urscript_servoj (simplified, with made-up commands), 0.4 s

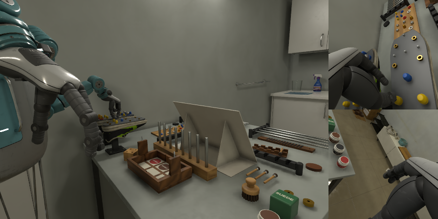R joints 98 16 -96 119 -124 92 -76, 409 -5 326, 0 0 -100, 100 0 0, 96, tips 15 -12 123, 21 106 124, 4 106 125. L joints -35 11 84 116 29 -80 23, -4 669 197, 0 1 -100, -7 -100 -1, 8, tips 16 -30 124, 15 -63 125, 6 -43 74. Torso joints 427. Base. Camera 651 -195 416, -37 91 -18, 93 37 -4
right: servoj([1.7107, 0.2802, -1.6770, 2.0688, -2.1632, 1.6063, -1.3349])
right: rq_move(0)
right: set_thumb([0.015, -0.012, 0.123])
right: set_index([0.021, 0.106, 0.124])
right: set_middle([0.004, 0.106, 0.125])
left: servoj([-0.6117, 0.1921, 1.4598, 2.0178, 0.4976, -1.3916, 0.4026])
left: rq_move(233)
left: set_thumb([0.016, -0.030, 0.124])
left: set_index([0.015, -0.063, 0.125])
left: set_middle([0.006, -0.043, 0.074])
set_torso([0.427])
set_base([0.000, 0.000, 0.0000])

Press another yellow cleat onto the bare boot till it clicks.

right: servoj([1.7116, 0.2677, -1.6761, 2.0593, -2.1603, 1.6102, -1.3344])
left: servoj([-0.5990, 0.1771, 1.4388, 1.9654, 0.4824, -1.3337, 0.3817])
left: rq_move(231)
left: set_thumb([0.014, -0.029, 0.125])
left: set_middle([0.006, -0.044, 0.074])
